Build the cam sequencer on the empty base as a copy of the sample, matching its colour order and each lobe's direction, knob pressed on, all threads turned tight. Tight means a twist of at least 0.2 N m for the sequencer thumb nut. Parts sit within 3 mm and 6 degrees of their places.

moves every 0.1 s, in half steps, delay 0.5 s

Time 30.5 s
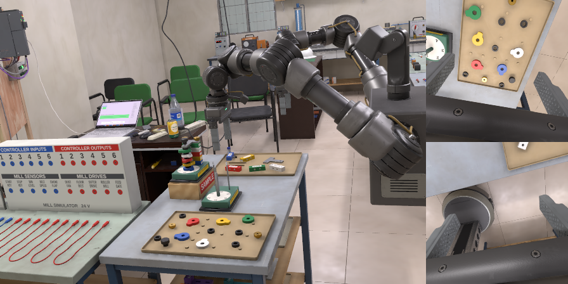C517 R568616716500600500532500595110e631541712 L499612607500600500468500405110e545545559

hold
R500496500 L500496500
R500488500e500488500 L500488500e500488500
R500474500e500474500 L501476498e499474497
R501462498e500464500 L501462498e498464499
R501454498e501458498 L501454498e503458503
R500448500e500454496 L500448500e507456505
R500454500e501456498 L500454500e503458503
R500460500e500458500 L500458500e500458500
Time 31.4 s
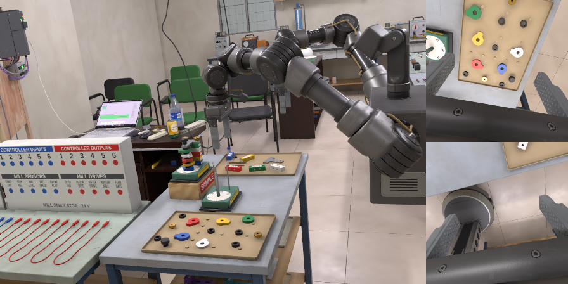C517 R568613716500600500532500595110e631539712 L499609607500600500468500405110e545542559

R500458500e500458500 L500458500e502458501
R501458498e500460500 L500460500e500460500
R501458498e500458500 L500458500e500460500
R500458500e500458500 L500458500e500458500
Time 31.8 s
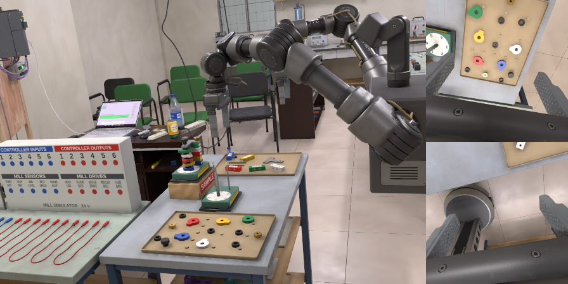C517 R568602716500600500533500595110e631529711 L499599607500600500468500405110e546533560

R500458500e500458500 L500458500e500458500
R500460500e500460500 L501460498e498458499
R500462500e499460502 L501460498e498460499
R501460498e500460500 L500460500e498460499
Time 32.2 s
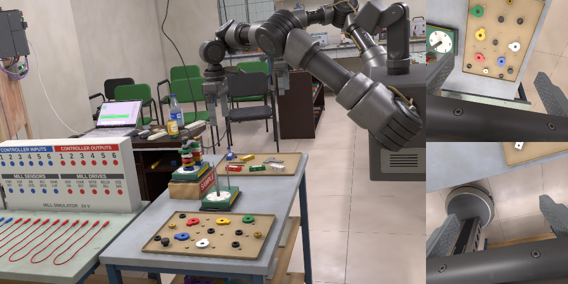C517 R568594716500600500532500595110e631522711 L499591607500600500468500405110e546526560

R501458498e500458500 L500458500e500458500
R500458500e500458500 L500458500e500458500
R500460500e499460502 L500462500e498460499
R500468500e499464506 L500470500e493462495
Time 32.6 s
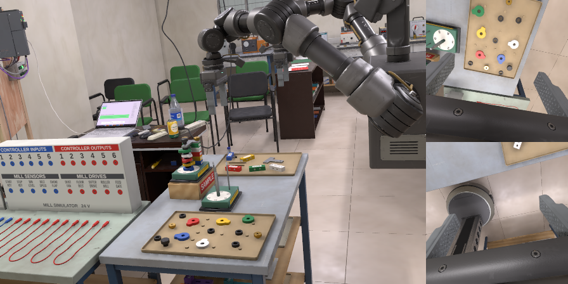C517 R568585716500600500532500595110e631511711 L499581607500600500468500405110e546515560

R500482500e499476506 L500482500e494474493
L500492500
hold
R500498500
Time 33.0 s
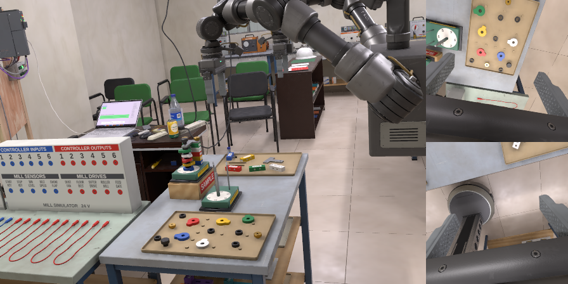C517 R568576716500600500532500595110e631502711 L499572607500600500468500405110e545506560

hold
hold
B500500499
B500500494
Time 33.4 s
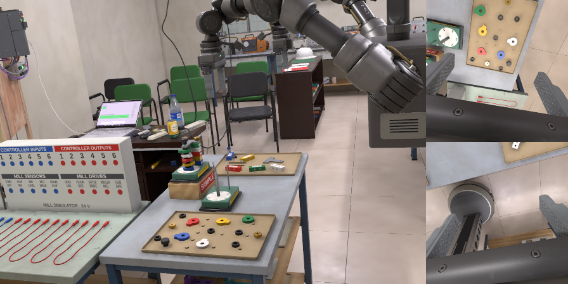C517 R568574716500600500532500595110e631499712 L499570607500600500468500405110e545503559

B500500486
B500500476
R504500502 B500500467
R506500502 B500500459
L503498503 B500500452
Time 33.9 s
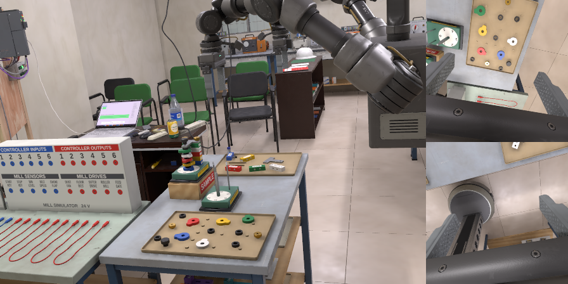C517 R568573716500600500533500595110e632499712 L500570607500600500467500405110e545503560

B500500444
R502498501 L502500501 B500500438
B500500433
B500500429
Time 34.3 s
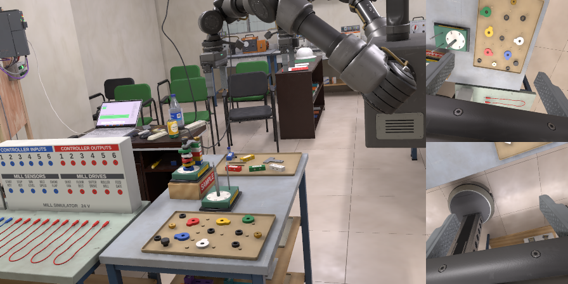C517 R577573720500600500539500592110e640499712 L501570616500600500461500408110e544503566

R503500499 L502498501 B500500425
B500500421
B500500419
B500500417
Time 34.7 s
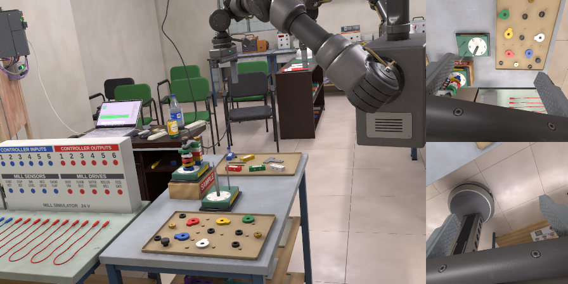C517 R602573730500600500553500584110e663499711 L510570640500600500447500415110e544503583

B500500419
R501498498 B500500420
B500500422
B500500426
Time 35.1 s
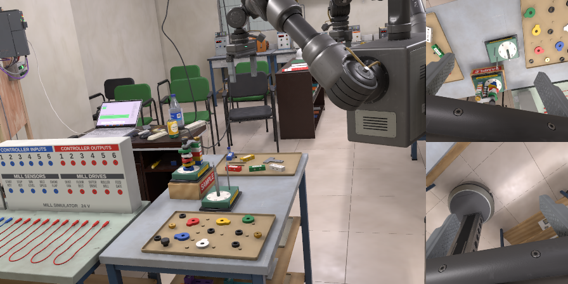C517 R643573736500600500573500568110e701499701 L531570673500600500427500432110e550503612

B500500429
B500500435
B500500441
B500500448
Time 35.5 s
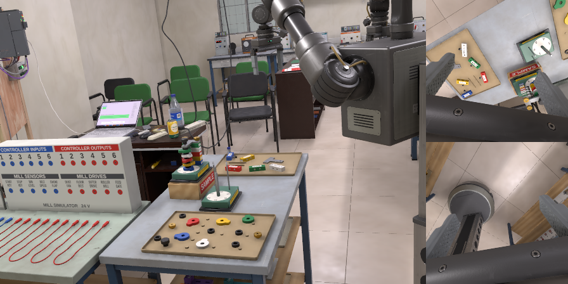C517 R682573731500600500588500548110e729499683 L558570698500600500412500452110e561503634

R496498500 L496500498 B500500455
L496500498 B500500464
R496500500 B500500472
R496500500 B500500480
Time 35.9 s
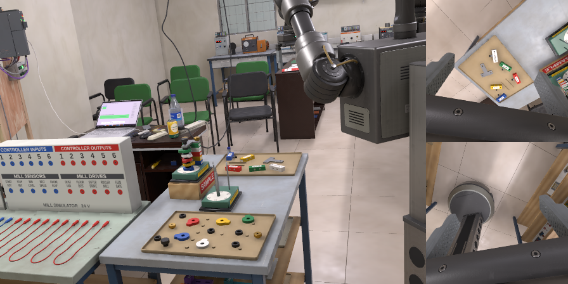C517 R714573720500600500596500529110e748499664 L585570713500600500404500471110e574503650

L496500498 B500500489
R496498500 L494500498 B502500496
B509500500
B520500501
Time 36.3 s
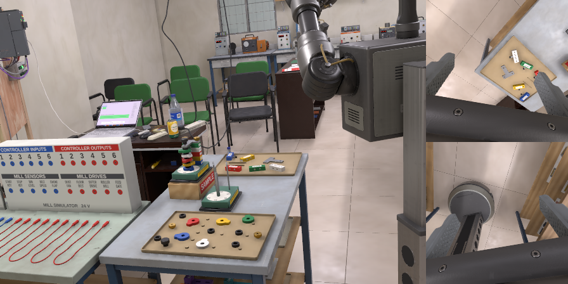C517 R731573710500600500599500516110e758499652 L603570719500600500401500484110e583503658

B532500501
B542500501
B550500500
B557500500
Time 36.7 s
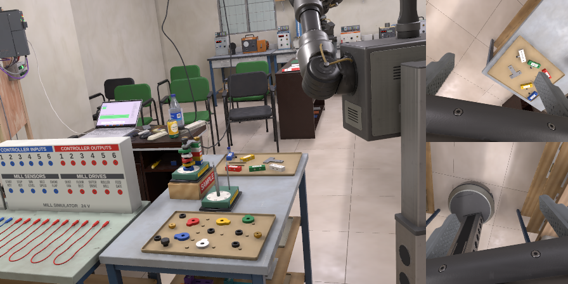C517 R735573707500600500599500513110e759499650 L607570721500600500401500487110e584503659

L499500502 B562500500
B563500500
B564500500
B564500500
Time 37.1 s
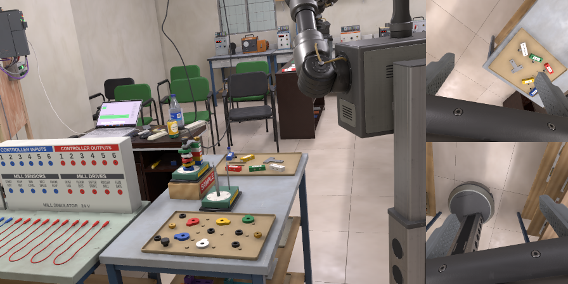C517 R732573723500600500599500513110e756499668 L604569736500600500401500487110e581503677

B559500500
B552500500
B545500500
B537500500
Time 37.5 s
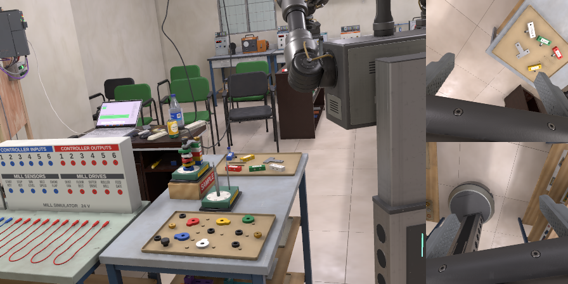C517 R729573750500600500599500513110e753499696 L601570763500600500401500487110e578503705

B526500500
B514500501
B504500502
B500500508
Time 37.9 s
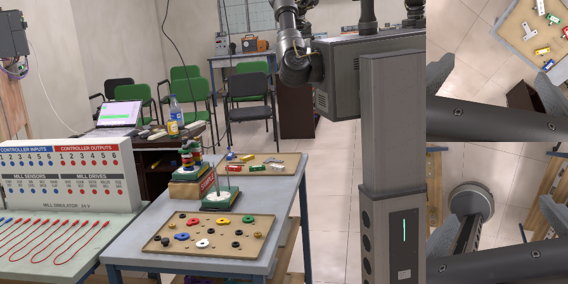C517 R726574773500600500599500513110e750499714 L598570786500600499401500487110e576503723

B499500518
B499500529
R493502506 L494504504 B500500538
R492502508 L491504505 B500500546
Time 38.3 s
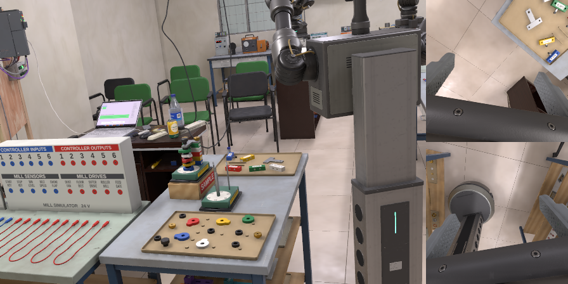C517 R724574786500600500599500513110e748499727 L596570798500600500401500487110e574503735

B500500554
L497498497 B500500561
R498496495 B500500566
B500500572
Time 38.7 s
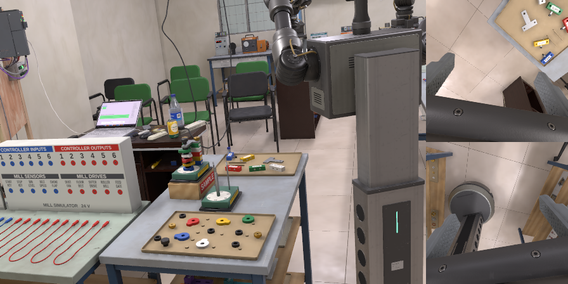C517 R716573789500600500598500520110e743499735 L588569794500600500402500480110e567503730

L498500499 B500500576
B500500579
B500500581
B500500579
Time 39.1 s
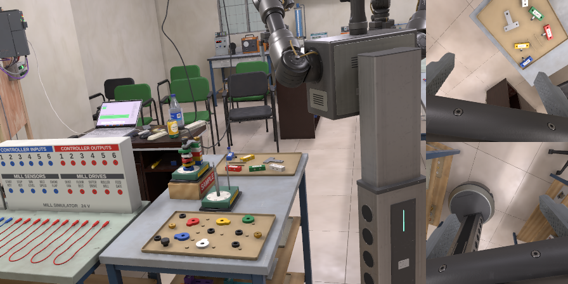C517 R695574801500600500594500534110e731499749 L567570786500600500406500466110e558503721

B500500577
L502498496 B500500575
B500500571
B500500568
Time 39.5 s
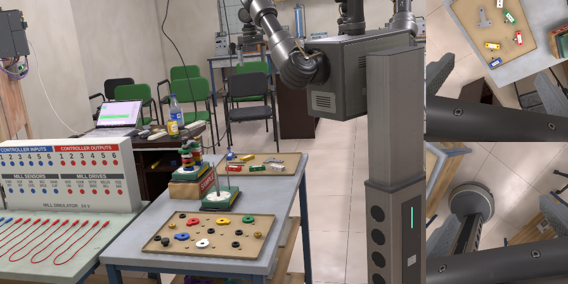C517 R654573811500600500582500557110e699499772 L535570764500600500418500443110e542503696

B500500560
L502500501 B500500554
B500500546
R504500500 B500500537
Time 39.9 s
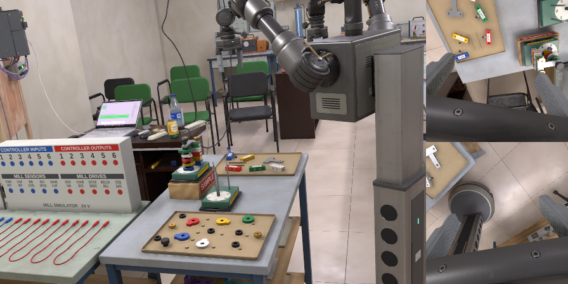C517 R617573811500600500567500574110e670499784 L512570737500600500433500426110e534503673

L504498502 B500500527
B500500518
R505500504 L503500503 B500500508
hold
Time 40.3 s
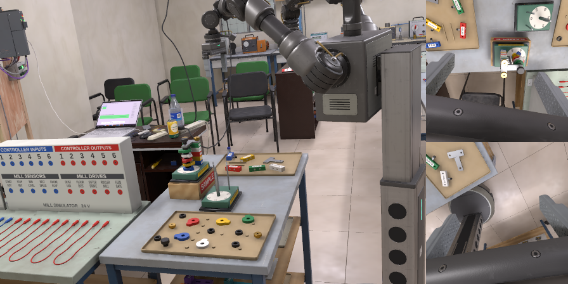C517 R592573806500600500554500584110e652499788 L500570717500600500446500416110e533503660

hold
hold
hold
hold
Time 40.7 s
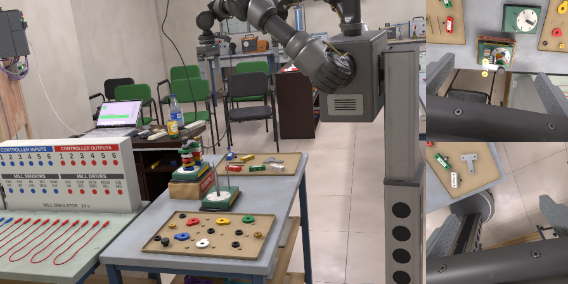C517 R578573802500600500546500589110e640499789 L495570704500600500454500411110e533503650

L492522479499508497500
L485546459498516495494
L478564440496522494500
L473572432494526493491
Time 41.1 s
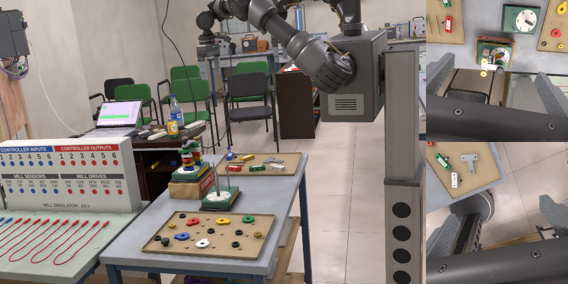C517 R579573802500600500546500589110e640499789 L495570704500600500454500411110e533503651

L473578427495528491500
L475578428495528491497
L476578431494528493500
L476578431493528495497
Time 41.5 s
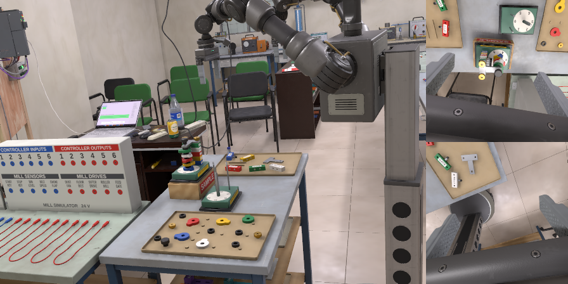C517 R579573802500600500546500589110e640499789 L494575700502600499449500414110e528504646

L475576428492528494500
L473576427492528494496e461550470
L472576429493526495500
L471578426492526494497
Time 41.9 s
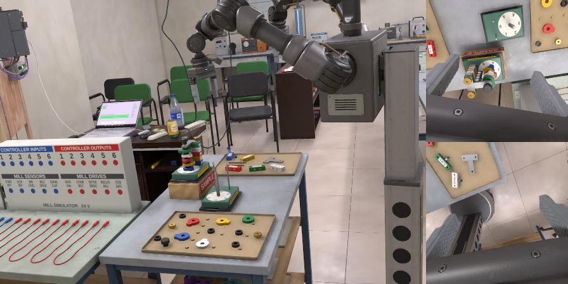C517 R579573802500600500546500589110e640499789 L487593683507600493431500428098e515511634

L472576429491528496500e472548479
L474576430493528497497e470556474
L474576430493526497500e474554475
L473578427490528498497e477556477
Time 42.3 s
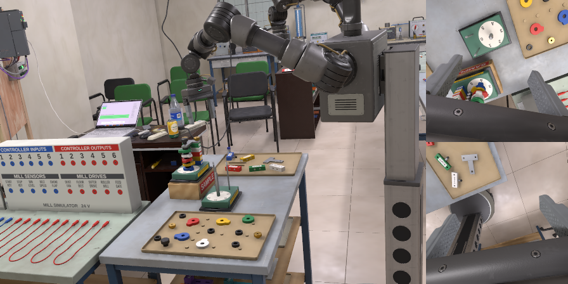C517 R579573802500600500546500589110e640499789 L481610668510599486417500444091e507521627

L470578428490528498500e478562475
L470578428490528498496e481562474
L470576428491528500500e483560479
L472576429491526500497e485562474
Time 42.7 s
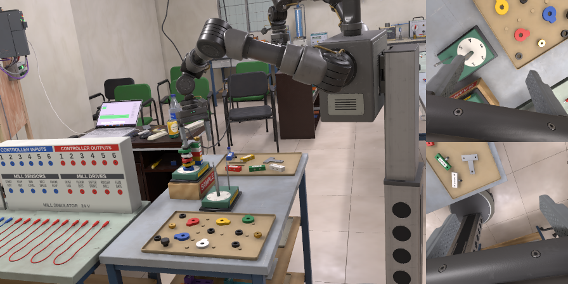C517 R579573802500600500546500589110e640499789 L475627653510597479407501462085e501532622

L470578428491528500500e487570475
L469576430491528500497e490568472
L469578430491528500500e491570470
L471578431490526502497e497572471
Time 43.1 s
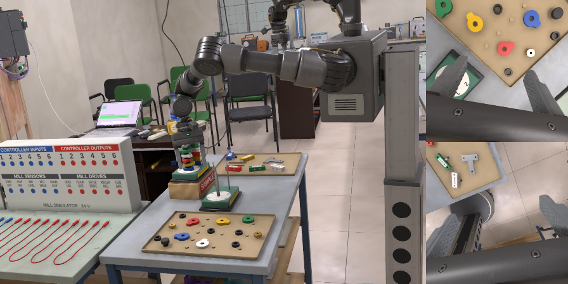C517 R579573802500600500546500589110e640499789 L468644637506595470402501483078e497546617

L471574435492524503500e500570470
L475566443492524503500e503570468
L482550457495518502500e505554474
L488534473497512503500e503540482
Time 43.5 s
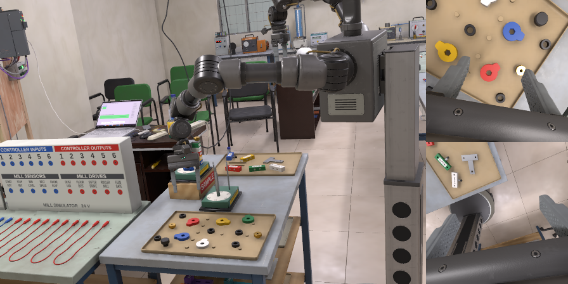C517 R579573802500600500546500589110e640499789 L462661622499593463400501503072e494561611

L492516488
hold
hold
hold
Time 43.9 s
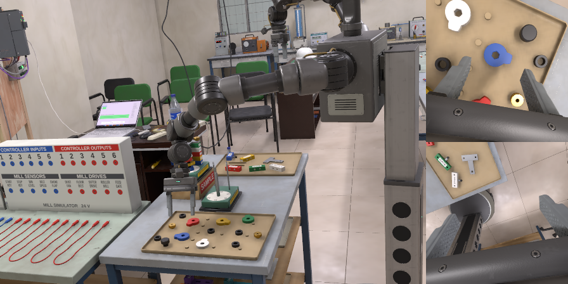C517 R579573802500600500546500589110e640499789 L456676608492590458402501521069e495575605

L502524501
L503548499501498498500e508548512
L503552499e510554513
L501538498e506538511
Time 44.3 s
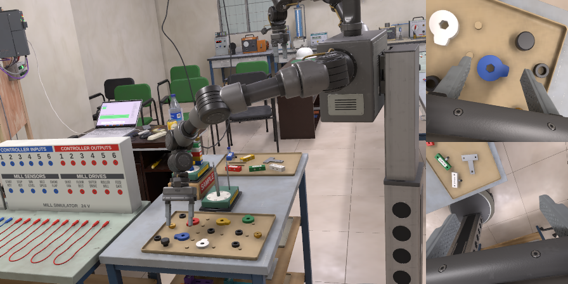C517 R579573802500600500546500589110e640499789 L454679606489590458403500525069e495577604

L502522501499500502500e505518509
L502506501
hold
L500498500500500500467
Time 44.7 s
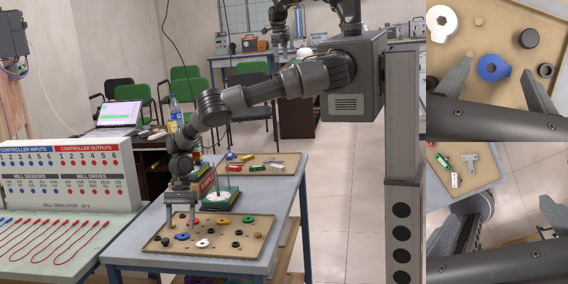C517 R579573802500600500546500589110e640499789 L455686606490590458403501524069e497585606

hold
hold
hold
L500500500
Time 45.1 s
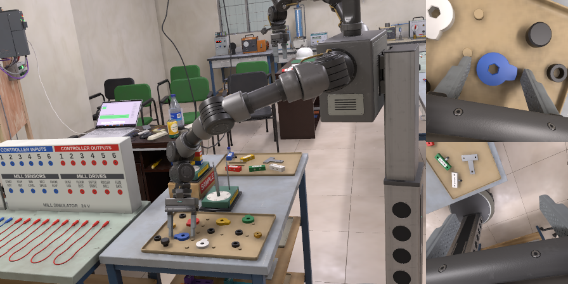C517 R579573802500600500546500589110e640499789 L455690606490590457403500524069e497587607

hold
hold
hold
L502474505500510500500
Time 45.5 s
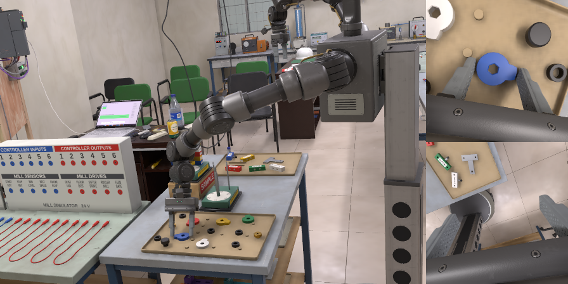C517 R579573802500600500546500589110e640499789 L455690606490590457403500524052e497587607

L505448513500524500500
L508448523500540500500
L512462532500554500500
L515472537501562498500
L513474540501564498500e500476459
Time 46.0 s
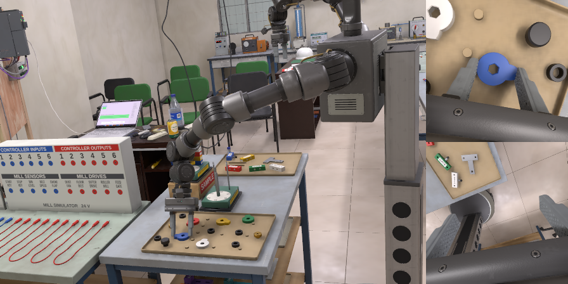C517 R579573802500600500546500589110e640499789 L455689606490590457403500524051e497585606

L511474540500564500500
L511474540500564500500e504484456
L514474539500562500500e506486457
L516474539500562500500e505480459
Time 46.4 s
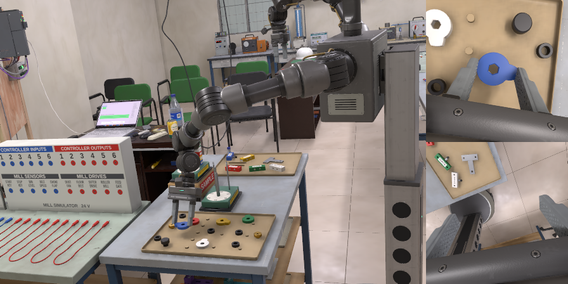C517 R579573802500600500546500589110e640499789 L457679612476590463416500555051e495575598

L517474542502564501500
L517476542502562501500
L517474542500564500500
L517474540501564498500
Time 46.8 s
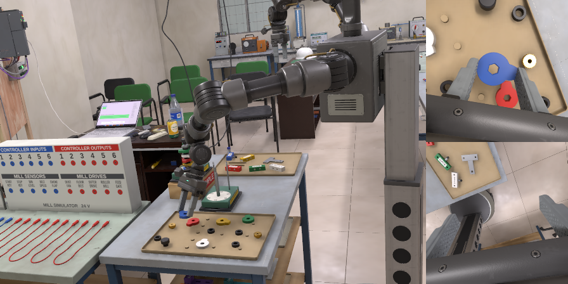C517 R579573802500600500546500589110e640499789 L460674620462590478451501587051e496571589

L520474539501562498500e514498452
L519474541500562500500e512498457
Re500500500 L521474542500564500500e512490468
L521474542502564501500e507486473
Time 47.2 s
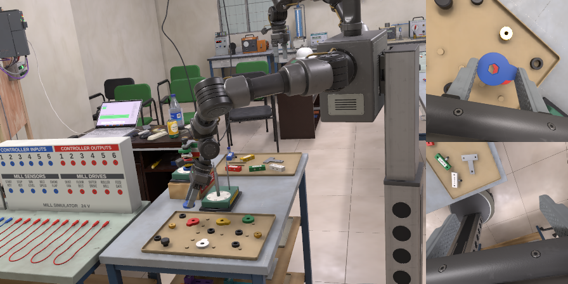C517 R579573802500600500546500589110e640499789 L463669628456590496491500600051e497568582

L524476541501564498500
L523472538501564498500
L523474538500564500500
L525474539500564500500
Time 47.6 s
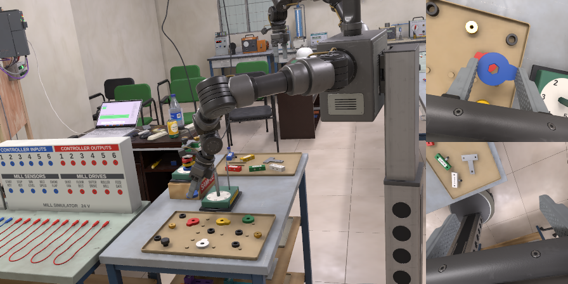C517 R579573802500600500546500589110e640499789 L468662638460590518543501590051e500565573

L525476539500564500500
L525478537500564500500e493478521
L525480537500564500500
L523480536501562498500
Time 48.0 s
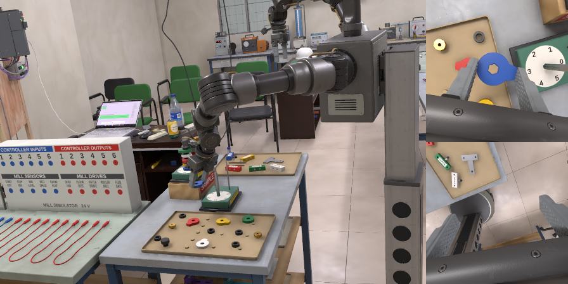C517 R579573802500600500546500589110e640499789 L473657647473590535580500560051e501562570

L527484533501562498500
L525486533500564500500
L525490533500564500500
L523494532500562500500
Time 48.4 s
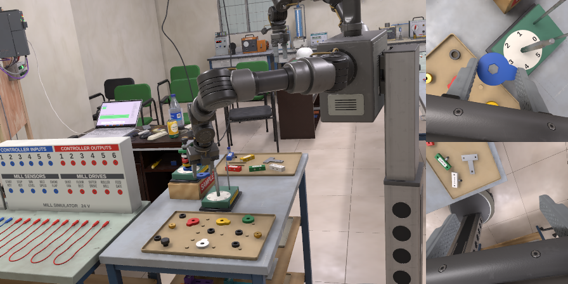C517 R579573802500600500546500589110e640499789 L478652655492590543599501517051e499558574

L522498529500556500500
L520502524500550500500e491502555
L516504518500540500500
L510504511500528500500
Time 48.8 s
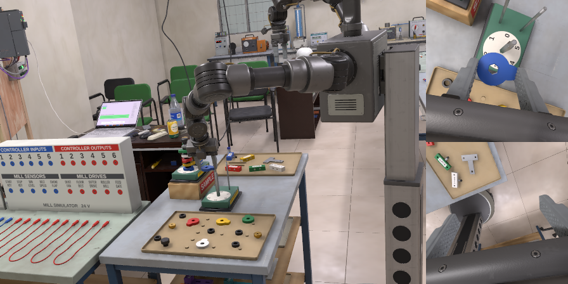C517 R579573802500600500546500589110e640499789 L484648662513590542595500470051e497555584

L506502507500516500500
L505502504500508500500
hold
L500500500
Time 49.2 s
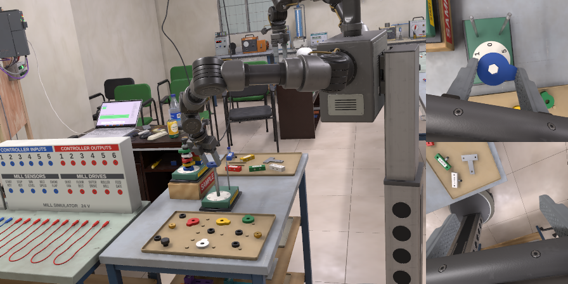C517 R579573802500600500546500589110e640499789 L488648668529590534576500434051e495554596

hold
hold
L501502498500502500500
L501506498
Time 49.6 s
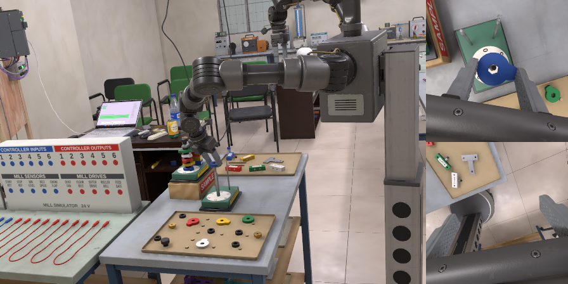C517 R579573802500600500546500589110e640499789 L490649670532590530568500426051e495554600

L502516501
L500526500
L500530500
L500530500
L501534498
